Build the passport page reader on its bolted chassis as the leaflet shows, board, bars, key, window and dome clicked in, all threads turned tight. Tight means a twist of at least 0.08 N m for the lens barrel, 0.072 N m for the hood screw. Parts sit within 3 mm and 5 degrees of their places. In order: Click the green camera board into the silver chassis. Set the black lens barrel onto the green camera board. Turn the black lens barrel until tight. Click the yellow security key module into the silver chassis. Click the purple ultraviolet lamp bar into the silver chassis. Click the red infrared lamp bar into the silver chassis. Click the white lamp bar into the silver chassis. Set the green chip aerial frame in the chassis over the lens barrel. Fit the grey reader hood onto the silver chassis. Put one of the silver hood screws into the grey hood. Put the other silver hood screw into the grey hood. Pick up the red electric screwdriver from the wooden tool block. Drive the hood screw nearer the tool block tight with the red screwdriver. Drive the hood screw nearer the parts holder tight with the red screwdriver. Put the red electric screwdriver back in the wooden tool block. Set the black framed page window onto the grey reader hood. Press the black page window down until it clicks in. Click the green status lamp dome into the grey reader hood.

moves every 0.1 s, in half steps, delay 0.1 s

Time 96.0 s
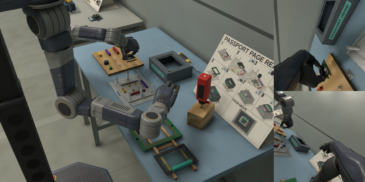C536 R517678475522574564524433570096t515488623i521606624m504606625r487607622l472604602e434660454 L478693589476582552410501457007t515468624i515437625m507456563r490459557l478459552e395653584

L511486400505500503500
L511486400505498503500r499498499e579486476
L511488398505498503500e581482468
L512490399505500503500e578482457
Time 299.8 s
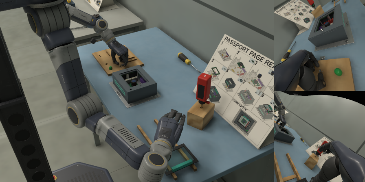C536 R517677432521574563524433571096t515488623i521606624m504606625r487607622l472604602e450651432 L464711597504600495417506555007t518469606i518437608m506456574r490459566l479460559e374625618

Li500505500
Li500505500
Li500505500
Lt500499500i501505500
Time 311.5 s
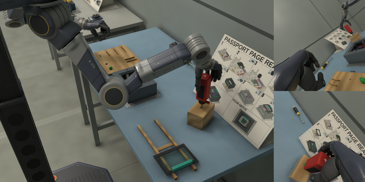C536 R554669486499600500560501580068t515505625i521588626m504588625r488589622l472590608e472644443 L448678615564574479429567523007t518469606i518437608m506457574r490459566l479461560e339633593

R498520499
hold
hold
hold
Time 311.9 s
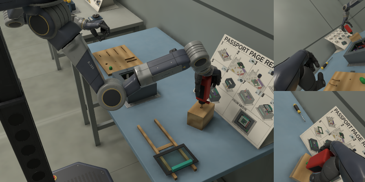C536 R554673486499600500560501580068t515505625i521588626m504588625r488589622l472590608e471645444 L448678615564574479429567523007t518469606i518437608m506457574r490459566l479461560e339633593

Rt500506500i500493500m500492500r500492500l500489501
Rt500510500i500490500m500488500r500488500l500486501
Rt500510500i500490500m500488500r500488500l500488500
Rt500509500i500488500m500488500r500488500l500489500
Rt500509500i500487500m500488500r500488500l500489500
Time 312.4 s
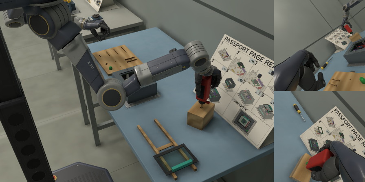C536 R554673486499600500560501580044t515516625i521575626m504574626r488574622l472574609e471645444 L448678615564574479429567523007t518469606i518437608m506457574r490459566l479461560e339633593

Rt500510500i500488500m500495500r500489500l500495500
Rt500506499i500496499m500498499r500495500l500498500
Rt501522494i500490496m500495497r500497499
Rt503536488i499482494m500491496r500497499
Rt503539485i499479493m500489496r501494498
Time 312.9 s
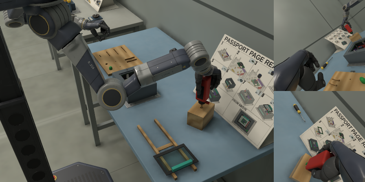C536 R554673486499600500560501580037t516519625i521571625m504571625r487567622l472568609e471645444 L448678615564574479429567523007t518469606i518437608m506457574r490459566l479461560e339633593

Rt503540485i499476493m501486496l500498500
Rt503539486l500497500
hold
Rt502539485
R497480498
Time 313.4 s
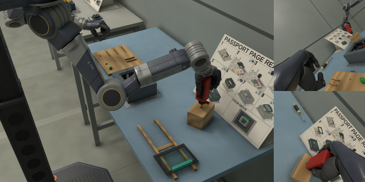C536 R554673486499600500560501580036t516520625i521571626m504571626r488566622l472565609e471645444 L448678615564574479429567523007t518469606i518437608m506457574r490459566l479461560e339633593

R497448498
R499422497
R498414499
R490418506500498500500
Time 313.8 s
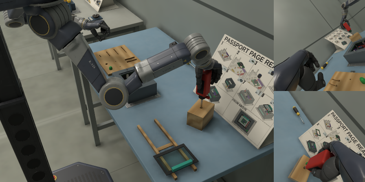C536 R554662486499600500560501580036t516520624i521571626m504571626r488566622l472565609e475642443 L448678615564574479429567523007t518469606i518437608m506457574r490459566l479461560e339633593

R477424516500494500500
R454442531500488500500e508490498
R429466547500482500500e492508502
R412486556500478500500e481520510
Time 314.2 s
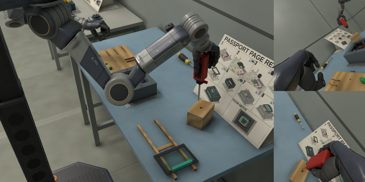C536 R547648491499600500555500584036t516520624i521571626m504571626r488566622l472565609e477640443 L448677615563574479429567523007t518469606i518437608m506457574r490459566l479461560e339633593

R409492561500476500500
R409492561500476500500
R410494559500476500500
R410494559500476500500
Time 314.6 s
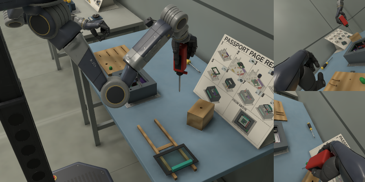C536 R527647504500600500539500592036t516520624i521571626m504571626r488566622l472565609e472645446 L447678615564574479429567523007t518469606i518437608m506457574r490459566l479461560e339633593

R410492559501476503500
R411492557502476501500
R411492557500476500500t501539485
R413496558500476500500
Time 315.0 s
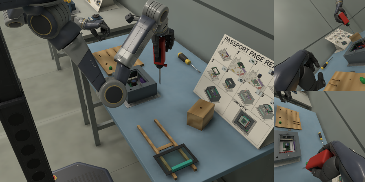C536 R508646517500600500522500598036t516520624i521571626m504571626r488566622l472565609e469648451 L448678615564574479429567523007t518469606i518437608m506457574r490459566l479461560e339633593

R413502558500476500500e496504519
R430516545500482500500e487510511
R461534524500490500500
R484536507
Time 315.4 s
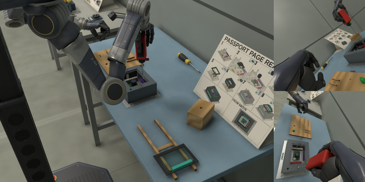C536 R492648529500600499507501600036t516520624i521571626m504571626r488566622l472565609e466650454 L447678615564574479430567523007t518469606i518437608m506457574r490459566l479461560e339633593

hold
hold
R499498497
Rt500539485
